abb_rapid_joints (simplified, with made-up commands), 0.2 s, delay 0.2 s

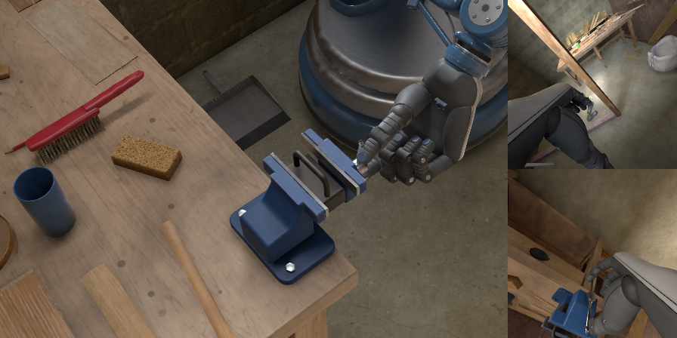R joints 0 17 7 90 -32 -86 -90, 508 -696 781, -6 -100 -7, 7 6 -100, 46, tips 0 21 175, 39 116 179, 9 62 105, -14 57 93, -30 55 85. L joints 4 -7 -46 124 -28 -102 33, 502 -93 944, 0 0 -100, -100 0 0, 136, tips 21 16 175, 30 -148 177, 6 -149 178, -18 -150 173, -40 -147 146. Torso joints 492. Camera 950 -1136 1654, -51 30 -81, 64 76 -12
T_ROB_R: MoveAbsJ [-0.3,17.4,7.3,90.0,-31.8,-86.1,-90.4], v10, fine, tool0;
T_ROB_R: g_MoveTo 46.3;
T_ROB_R: Set_thumb [-0.5,21.3,174.5];
T_ROB_R: Set_index [39.0,115.8,179.1];
T_ROB_R: Set_middle [8.7,62.0,105.4];
T_ROB_R: Set_ring [-13.8,56.7,93.5];
T_ROB_R: Set_little [-30.2,55.1,85.0];
T_ROB_L: MoveAbsJ [4.1,-6.7,-45.8,123.8,-28.0,-101.9,32.5], v10, fine, tool0;
T_ROB_L: g_MoveTo 136.3;
T_ROB_L: Set_thumb [21.3,15.5,175.3];
T_ROB_L: Set_index [29.9,-148.5,177.0];
T_ROB_L: Set_middle [5.7,-149.0,177.9];
T_ROB_L: Set_ring [-17.8,-150.0,172.6];
T_ROB_L: Set_little [-39.9,-147.0,145.9];
Set_torso [491.9];

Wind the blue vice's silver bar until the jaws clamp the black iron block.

T_ROB_R: MoveAbsJ [-3.5,16.7,9.1,93.1,-32.5,-79.2,-82.8], v80, fine, tool0;
T_ROB_R: g_MoveTo 101.9;
T_ROB_R: Set_thumb [44.6,-13.9,171.5];
T_ROB_R: Set_index [-1.4,152.9,166.6];
T_ROB_R: Set_middle [8.7,62.1,105.9];
T_ROB_R: Set_ring [-13.9,56.6,93.5];
T_ROB_R: Set_little [-29.9,55.1,85.1];
T_ROB_L: MoveAbsJ [4.1,-6.7,-45.8,123.9,-28.0,-102.0,32.5], v10, fine, tool0;
